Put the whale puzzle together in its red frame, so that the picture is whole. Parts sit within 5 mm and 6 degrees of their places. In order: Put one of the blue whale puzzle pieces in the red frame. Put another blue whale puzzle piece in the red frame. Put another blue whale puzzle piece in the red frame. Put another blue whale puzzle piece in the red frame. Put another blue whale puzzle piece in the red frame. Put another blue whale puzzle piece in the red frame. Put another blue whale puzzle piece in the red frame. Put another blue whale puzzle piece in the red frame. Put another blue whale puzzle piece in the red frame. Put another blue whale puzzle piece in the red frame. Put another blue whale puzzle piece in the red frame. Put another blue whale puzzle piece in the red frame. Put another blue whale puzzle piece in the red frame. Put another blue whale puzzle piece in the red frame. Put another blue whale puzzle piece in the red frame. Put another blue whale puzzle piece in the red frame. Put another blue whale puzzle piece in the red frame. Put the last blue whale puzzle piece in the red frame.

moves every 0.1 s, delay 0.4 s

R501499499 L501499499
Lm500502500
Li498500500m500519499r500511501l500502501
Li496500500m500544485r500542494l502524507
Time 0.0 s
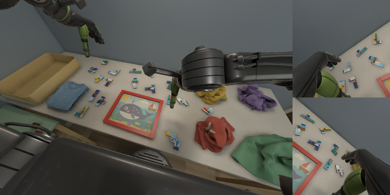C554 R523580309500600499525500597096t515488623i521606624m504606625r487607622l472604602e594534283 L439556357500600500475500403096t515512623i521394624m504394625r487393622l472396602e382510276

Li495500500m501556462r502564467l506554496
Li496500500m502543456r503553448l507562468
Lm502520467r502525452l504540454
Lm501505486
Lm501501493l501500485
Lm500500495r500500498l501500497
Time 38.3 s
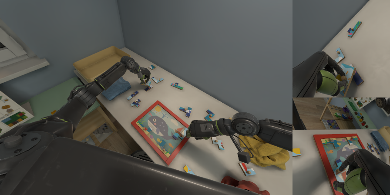C554 R557633276504600500402504517015t515526625i515568625m507543574r491540566l478539559e627553226 L494632378501600501413501451001t515465624i516442625m506456571r490459563l479460557e422593312

R556496465499511501500e475508448 L508499474500533500500t501497499m500500499
R554497465500511501500e475505455 L509499474499533500500
R552498464500511500500e477503465 L509500473499533500500
R548501465499510500500e481504474 L509499474500533500500
R535510474499507500500 L509498474500533500500
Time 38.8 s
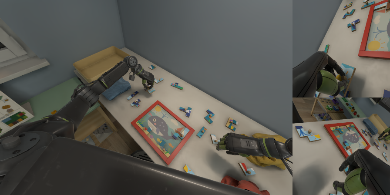C554 R588631260501600499407502537015t515526625i515568625m507543574r491540566l478539559e620555186 L499632364501600500401501512001t515465624i516442625m506456571r490459563l479460557e426592315

R520519484499504500500 L509499474500533500500
R509526494499502500500 L509500474500534500500
R502527499 L509499474499533500500
R499517500 L509499474499533500500e522492503
L508502474500532500500e519487506
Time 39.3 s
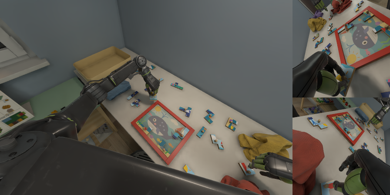C554 R613632243499600499415500553014t515526625i515568625m507543574r491540566l478539559e609558170 L504632350501600500426501567001t516465624i516442625m506456570r490459563l478460557e437589318

L506507480500525500500e515487505
L504512486500517500500e512492503
L501515492500508500500e507497501
L500514497e504500500
L499508499
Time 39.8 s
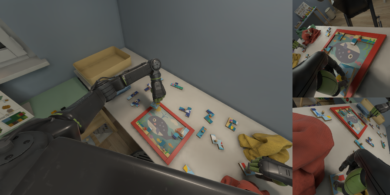C554 R615643241499600498416500555014t515526625i515568625m507543574r491540566l478539559e610559172 L509632336500600499478501598001t516465624i516442625m506456570r490459563l478460557e447585319

L499502500500500500500
L499499500
hold
hold
hold
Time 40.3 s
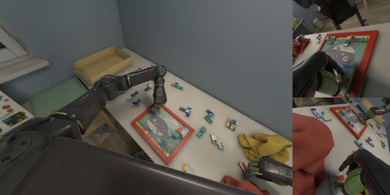C554 R615642241499600498416500555014t515526625i515568625m507543574r491540566l478539559e610559172 L510639332500600499494501600001t516465624i516442625m506456570r490459563l478460557e451584320

R499499500
L498500500
hold
R499498500
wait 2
L499500499498501499500
L500502500497501498500
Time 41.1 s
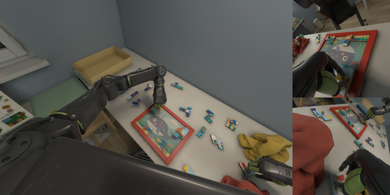C554 R615642241499600498416500555014t515526625i515568625m507543574r491540566l478539559e610559172 L510639332500600499494501600001t516465624i516442625m506456570r490459563l478460557e451584320

L500504500498501498500
L500504500
L499504500
L499505500
L499505500
L499505500
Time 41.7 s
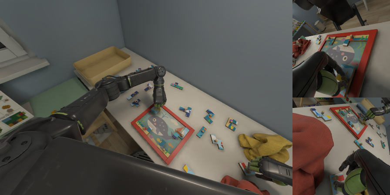C554 R615642241499600498416500555014t515526625i515568625m507543574r491540566l478539559e610559172 L511641332501600496495504600001t516465624i516442625m506456570r490459563l478460557e452584320

hold
hold
hold
R500503500501500499500t500507499i500496500 Lt500498500i500502500
R501507500 Lt500499500i500501500
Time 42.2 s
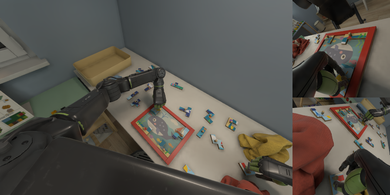C554 R615642241499600498416500555014t515526625i515568625m507543574r491540566l478539559e610558172 L511644333502600497496504600001t516465624i516442625m506456570r490459563l478460557e453585319

R500509500500501499500t500506500i500495500 Lt500502500i500498500
R499509500t500504500i500495500 Lt500504500i500496500
R499505500t500503500i500495500 Lt500508500i499491500m500500501r500500501l500500501
Rt500504500i501495500 L499497499i499492500m500500502r500500502
R499499499t500504500i501495500 L499487499
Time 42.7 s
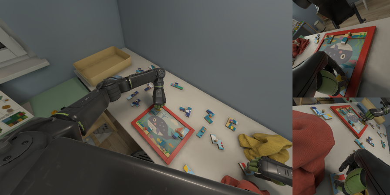C554 R615644241500600499416500555009t515530624i515565625m507543574r491540566l478539559e611559173 L511644333502600497496504600002t516466624i516442626m506456570r490459563l478460557e453585319

R499497499t500504500i501495500 L498478501500498500500m500500502r500500502l500500501
R499485499t500502499i500497499l500500499 L498479506500490500500m500500502
R499471499m500500498r500500498 L496485510500481500500
R498455499l501500498 L495491514501474500500l501501501
R497447499500499500500m500500497e489496486 L494496517501469500500e475501500
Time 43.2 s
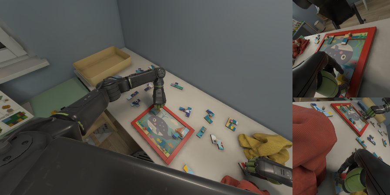C554 R615647241500600499417501556001t515535625i516559626m507543574r491540566l478539559e612559174 L510642333501600496495504600014t515473624i515433626m506456572r490459564l478460558e452585319

R494458502500495500500r499501498l500500498 L494499518500467500500e474502499
R489476508500490500500 L495500518500467500500e474504497
R480491517500481500500 L495500518500467500500e474505496
R472500524500473500500 L495499519501467500500
R466504529500468500500 L495500520501466500500
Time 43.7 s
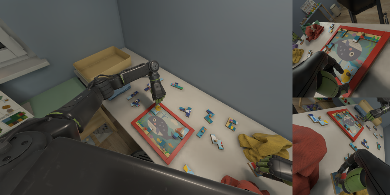C554 R615630241500600499417501555001t515535624i516558625m507543572r491540564l479539558e607557168 L509635339502600498459503591015t515474624i515432626m507456574r490459566l479461559e443584320

R464504530500466500500 L495500519500466500500
R464504529500466500500 L494499519500467500500
R464504529500466500500 L494499518500467500500
R464504528500467500500 L495498518500467500500e482498496
R464504529500467500500 L495499517500466500500
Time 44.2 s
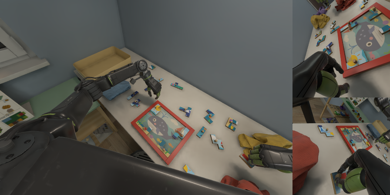C554 R604625251500600499402500520001t515535624i516558625m507543571r490541562l478539557e616555181 L507635349502600500414502551015t515474624i515432626m507456574r490460566l479461559e429586318

R464504529500466500500e503495576 L495499518501466500500
R464504529500466500500e494495578 L495499518500466500500
R464504529500467500500e487497574 L495498518500467500500
R464504529500466500500e478500574 L494499518500466500500
R464503528500466500500e471503569 L494499518500466500500
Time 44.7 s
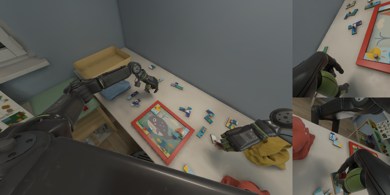C554 R586628267500600499409500458001t515535624i516558625m507543571r490541562l478539557e627553216 L505635359502600500400502491015t515474624i515432626m507456574r490460566l479461559e420586316

R464504528500466500500e465503565 L495498518500466500500
R464505528501467500500e459503560 L495498518500466500500
R466506528501468500500 L496499518500467500500
R472511523500474500500 L496501517500468500500
R480516515500481500500 L496505515500472500500
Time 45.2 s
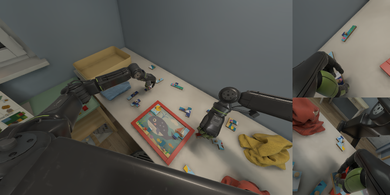C555 R568631283500600498453499412001t515535624i516558625m507543571r490541562l478539557e619552256 L502635369501600501424501434015t515474624i515432626m507456574r490460566l479461559e418587314

R490517507501490500500 L497511509500481500500
R497515501501497500500 L499515504500490500500
R500509499 L500511500
L500503499501499500500
hold
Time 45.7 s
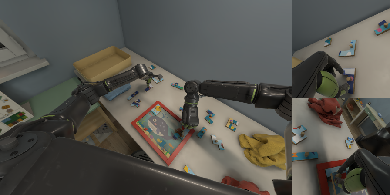C555 R552636296500600498503498400001t515535624i516558625m507543571r490541562l478539557e599556280 L500637379500600500473500404015t515474624i515432626m507456574r490460566l479461559e428590315

Rt501503499i500499499
hold
hold
R501499499
hold
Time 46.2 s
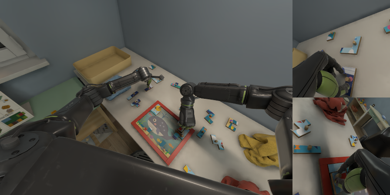C555 R551641297500600499506499400001t515535624i516558625m507543571r490541562l478539557e597559282 L500641380501600501482501402015t515474624i515432626m507456574r490460566l479461559e430592314

R501499498
hold
R500499499
hold
R500500499500499501500
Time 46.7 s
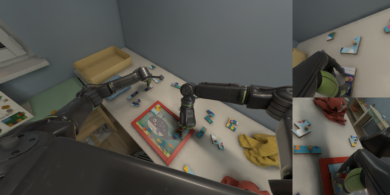C555 R552641297500600499506499400001t515535624i516559625m507543571r490541562l478539557e598559281 L500641380501600501482501402015t515474624i515432626m507456574r490460566l479461559e430592314

R499502499500498503500
R499503499500499504500
R500503499
R500504499
R500505499
R500505498
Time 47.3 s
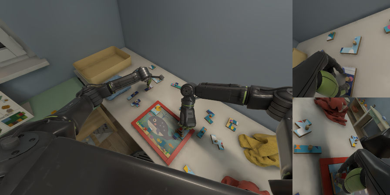C555 R552641297498600499507499400001t515535624i516559625m507543571r490541562l478539557e598559281 L500641380501600501482501402015t515474624i515432626m507456574r490460566l479461559e430592314

R501505499e497502502
R501504499e498499502
hold
hold
hold
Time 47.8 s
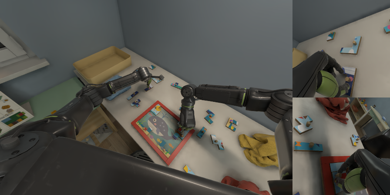C555 R552644296496600499507499400001t515535624i516559625m507543571r490541562l478539557e598561280 L500641380501600501482501402015t515474624i515432626m507456574r490460566l479461559e430592314

hold
Rt500501500i500499500 L501503499500500501500t500495500i500505500
Rt500501500i500499500 L501508499
R499498499t500498500i500502500 L501510499i500506500
Rt500496500i500504500 L501509499t499496500i500506500
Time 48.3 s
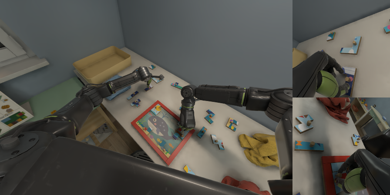C555 R552645296496600499507499400001t516535624i516559625m507543571r490541562l478539557e598560281 L500641380501600501482501402015t515474624i515432626m507456574r490460566l479461559e430592314

Rt500492500i500508500m500500501r500500501l500500501 L500505499t499496500i500506500
R500497499i499506500m500500502r500500502l500500502 Lt500496500i501506500
R501488499 Lt500496500i501506500
R503479500500502500500m499500502r500500502l501500502 L500496499t500499500i500503499
R515479505500512500500i500501500 L500484499t500498499i500504498m500500499r500500499l500500499
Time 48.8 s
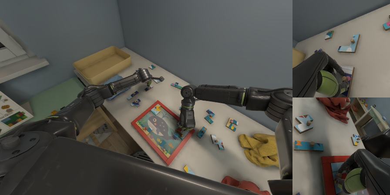C555 R552645296496600499507499400003t515534624i516561625m507543571r490541562l478539557e598560281 L500645380500600501482500402007t515469624i515439626m507456574r490460566l479461559e431594314

R529485510500522499500r500500501 L500472498500501500500m500500498r500500498l500500498
R540492514500530499500m500500501r500499501e523495478 L501468495500506500500t501496499i501502499m500500497e492486506
R544496516500533499500e521497477 L502472490500512500500t501497499r500500498e488486505
R546498517500535499500e519500478 L501481482500521500500
R545499517500535499500 L502492474500529500500
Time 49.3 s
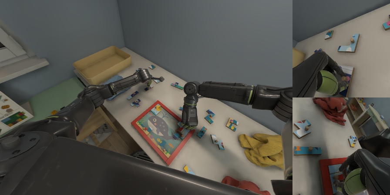C555 R554638297496600499500499400013t515527624i515567625m506543573r490541565l479539559e602557278 L500643380500600501482500402002t515467625i516443626m507456574r490460566l479461559e431593314

R545498517500535499500 L503497470500534500500
R544499516499534499500 L503499469500535500500
R544501516499533499500 L503499470499535500500
R541505515499530499500e502505496 L503500470499535500500
R528511511500521499500 L504499470500536499500
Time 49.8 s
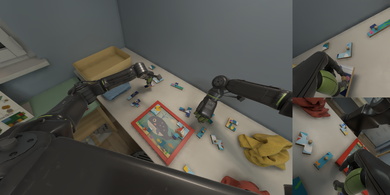C555 R578637306499600500443499418013t515527624i515567625m506543574r490540566l479539559e612557266 L501632373500600501454501411002t515466624i517443626m507456571r490460563l479461557e422588315

R513515506500511499500 L503499469500536499500
R503512501 L503499469499535500500
R500503500501501500500 L503499470499535500500
R499499499501500500500 L503499470499536500500
L503499470499535500500
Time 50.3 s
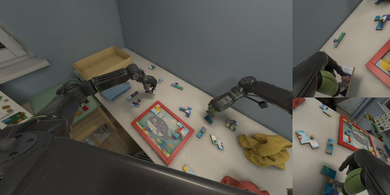C555 R599640314500600498408499461013t515527624i515567625m506543574r490540566l479539559e615560261 L503632357500600501410501457002t515466624i517443626m507456571r490460563l479461557e414586313

L503499470500535500500
L503499470500535500500
L503499470500535500500
L503499470500535500500
L503499470499535500500
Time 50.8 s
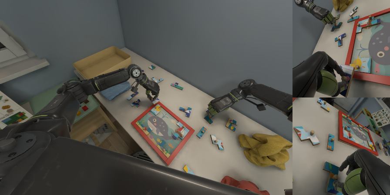C555 R600643314500600498407499464013t515527624i515567625m506543574r490540566l479539559e615562262 L505632341500600500402500521002t515466624i517443626m507456571r490460563l479461557e416585314

L503499470499535500500
L503499470500535500500
L503499469500535500500e527497506
L504500470500535500500e529496506
L503502472500533500500
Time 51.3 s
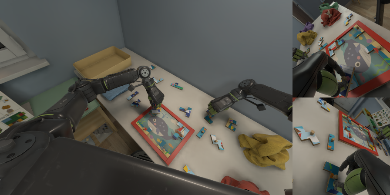C555 R600643314500600498407499464013t515527624i515567625m506543574r490540566l479539559e615562262 L507632325501600499435501576002t515466624i517443626m507456571r490460563l479461557e426586317

L502507477500527501500
L501512483500519501500
L500515491499509500500
L499514497
L499509499500500500500
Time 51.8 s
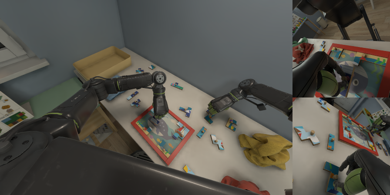C555 R600643314500600498407499464013t515527624i515567625m506543574r490540566l479539559e614562261 L509632309500600499495501600002t515466624i517443626m507456571r490460563l479461557e440585319

hold
hold
hold
hold
hold
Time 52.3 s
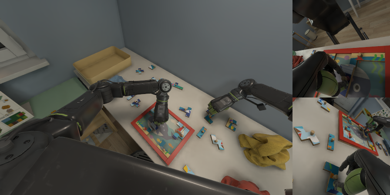C555 R600643314500600498407499464013t515527624i515567625m506543574r490540566l479539559e614562262 L509639305499600498512502599002t515466624i517443626m507456571r490460563l479461557e445588318

R498498499
hold
R498498500
hold
L499499500
R499499499
L499501499500496499500
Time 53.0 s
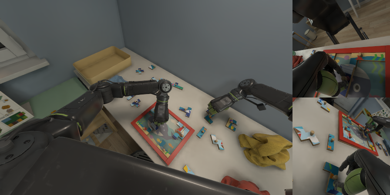C555 R600643314500600498407499464013t515527624i515567625m506543574r490540566l479539559e615562261 L510639305499600499512501599002t515466624i517443626m507456571r490460563l479461557e445588318

L500502498500492499500
L499504498500493500500
L499505499
L499505499
L499505499
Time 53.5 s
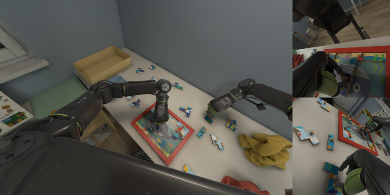C555 R600643315500600498407499464013t515527624i515567625m506543574r490540566l479539559e614562262 L509640305500600498508502600002t515466624i517443626m507456571r490460563l479461557e444588318

L499505499
L498505499
L498503499
hold
hold
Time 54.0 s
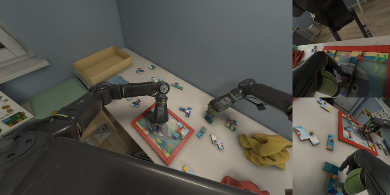C555 R600643315500600498407499464013t515527624i515567625m506543574r490540566l479539559e614562262 L510643304500600499504502600002t515466624i517443626m507456571r490460563l479461557e443590317

R499503499t500504500i500496500 Lt501498500i500502500l500500499
R499507500 L499498499t500499500i500501500
R499510500t500504500i500496500 Lt500501500i500499500l500500501
R499509500t500504500i500496500 Lt500503500i500497500l500500501
R499505499i500496500 L499499500t500505500i500495500
Rt499503500i500496500 L499497500t500507500i499491500m500500502r500500501l500500501
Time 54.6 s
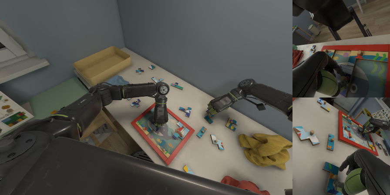C554 R600643315500600498407499464013t515527624i515567625m506543574r490540566l479539559e614562262 L510644304500600499504501600002t515467624i517443626m507456571r490460563l479461557e443591316

Rt499504500i500495500 L499487500t500504500r500500502
R499496499i501495500 L498477501500498500500l501500502
R499486499t500504500i501495500 L494478507500489500500m500500502r500500502
R499474498t501502499i501497499e505484498 L489486513500479500500
R495468497t501503499i500498499m500500498r500501498l500500499e507481494 L486493518500471499500
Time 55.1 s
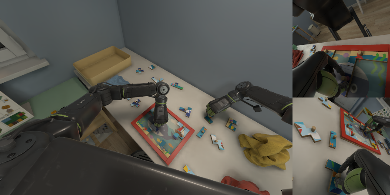C555 R600647315500600498407499464004t515533624i516561625m506543574r490540566l479539559e613565263 L509644304500600498504502600009t515471624i516438626m507456571r490460563l478461558e443591316

R490469494500499500500m500500497l500500498 L484497521500467499500e462498496
R475479485500497500500r500501498 L483499522500465500500e461498493
R460488477500496500500 L484499523501465500500e464498491
R451495472499496500500 L484499522501465500500e465498489
R448497470500496500500 L484500522500466500500
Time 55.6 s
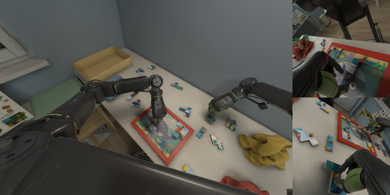C555 R599639314500600498407500464001t515534624i516558626m506543574r490540566l479539559e615559260 L506635310500600499477501597014t515473624i516433626m507456574r490460566l479461560e432588317

R447499469500496500500 L484499523500465500500
R447499470500496500500 L484500522500466500500
R447500470500495501500t500502499m500500499r500500499l501500499e498498505 L484499522501466499500
R447500469500495501500 L484499522501465500500
R447499469500495501500 L484499523500465500500
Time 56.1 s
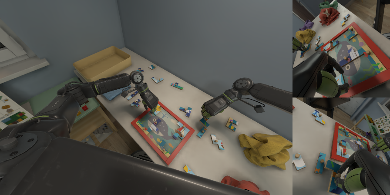C554 R579633303501600499409500458001t515535624i516558626m506543571r490541564l478539558e620554253 L498635322500600499422501563014t515473624i516433626m507456574r490460566l479461560e413587312

R447499469500496501500 L484499522500465500500e482493489
R448501470500496501500 L484499522500465500500e485494490
R451503471500496500500 L485499522500465500500e489498491
R461508477499496500500 L485500523500465500500e493502493
R474512484 L485499523501465500500
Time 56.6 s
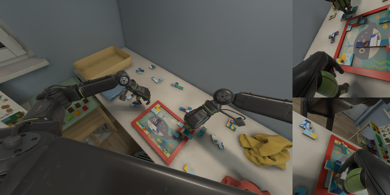C554 R551632288501600499413500450001t515534624i516558626m506544571r490541563l479539557e619553256 L490635335501600500400501503014t515473624i516433626m507456574r490460566l479461560e399585305

R488515492500499501500 L485499522500465500500
R497514497 L486498522500464500500
R501509499 L486498522500464500500
L486499522501465500500
R500499500 L485501521501466500500
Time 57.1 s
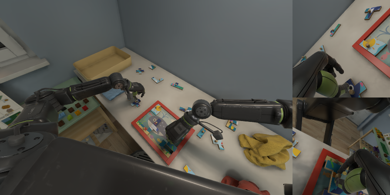C555 R529636275501600498417500445001t515534624i516558626m506544571r490541563l479539557e611556269 L482635348500600500418500442014t515473624i516433626m507456574r490460566l479461560e394584301

L487505519500469500500
L491512513500478501500
L496516506500489501500
L499511501500496500500e503502501
hold
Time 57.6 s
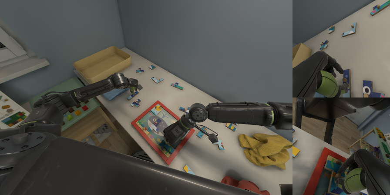C554 R528640274500600499417499444001t515534624i516558626m506544571r490541563l479539557e610559270 L474635360501600501469501405014t515473624i516433626m507456574r490460566l479461560e398590301

hold
hold
hold
hold
R501500499
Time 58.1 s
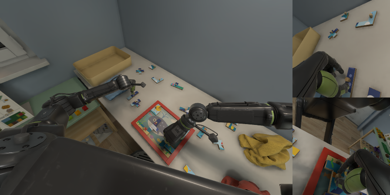C555 R527640274500600499417499444001t515534624i516558626m506544571r490541563l479539557e610559270 L471641364500600500491500400014t515473624i516433626m507456574r490460566l479461560e402593301

L501498499
hold
L501499499
hold
hold
R501502500499501502500
R501504500498502504500
R501503499498502504500
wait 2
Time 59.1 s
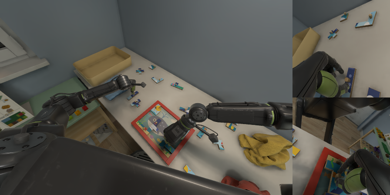C554 R528640274500600499417499444001t515534624i516558626m506544571r490541563l479539557e610559269 L472641364500600500490500400014t515473624i516433626m507456574r490460566l479461560e402593302

hold
R499499500
R498499499500499500500
R499501499
R500502499
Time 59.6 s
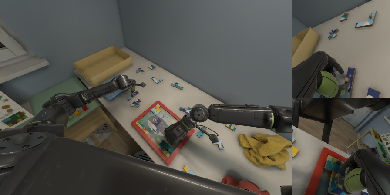C554 R528642274495600496416494446001t515534624i516558626m506544571r490541563l479539557e611562267 L472641364500600500490500400014t515473624i516433626m507456574r490460566l479461560e402593302

R500503499
R500504499
R500506499500501500500
R500506499
hold
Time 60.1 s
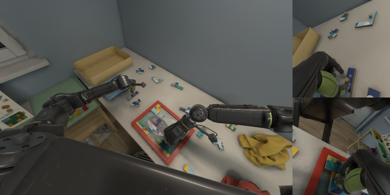C554 R527642274495600496416494446001t515534624i516558626m506544571r490541563l479539557e611562268 L472641364500600500490500400014t515473624i516433626m507456574r490460566l479461560e402593302

hold
hold
Rt500501500i500499500 L500503499t500495500i500506500
R500498499t500499500i500499500 L500507499501500501500
Rt500498500i500502500 L500510498t500495500i500506500
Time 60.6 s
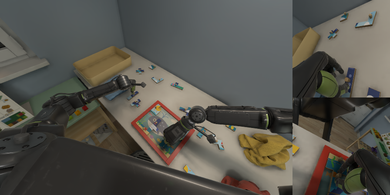C554 R527645274495600496416494446001t515534624i516558626m506544571r490541563l479539557e610564268 L472641364500600500490500400014t515473624i516433626m507456574r490460566l479461560e402593302

Rt500496500i500504500 L500510499t500496500i500507500
Rt500492500i499510500m500500501r500500501l500500501 L500506499t500496500i500506500
R500498499t500494500i499508500m500500502r500500502l500500502 Lt500496500i501507500
R500489499e502491500 Lt500498500
R502480501501502500500m500500502r500500502l500500502e503486498 L500497499t500498499i501505498m500500499r500500499l500500499
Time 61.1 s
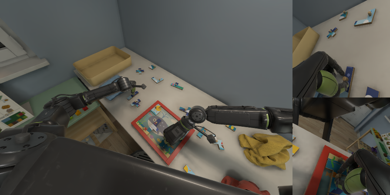C554 R527645274495600496416494446003t515533624i516559626m506543571r490541563l479539557e610564268 L472644364499600501490501400006t515469624i516439626m507456574r490460566l479461560e402594301

R510478509501510500500m500500502 L500486499m500500498r500500498l500500498
R519480519500519500500 L500473499500501500500i500503498m500500497
R526484527500526499500 L502467497500504500500r500500498l500499498
R530488532500530499500 L505470493500509500500
R532491534501531499500e515488473 L510480487500519500500
